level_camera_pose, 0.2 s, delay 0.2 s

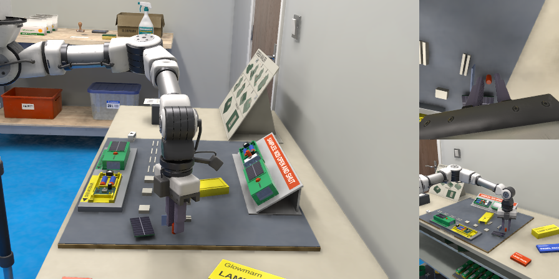R -48 491 841, 0 100 0, 54 0 -84, 23. Base. Camera 1346, 2 33 94, 100 -5 0
R488623460500600500554500416023 B500500500

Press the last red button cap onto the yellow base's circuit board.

R488623460500600500554500416000
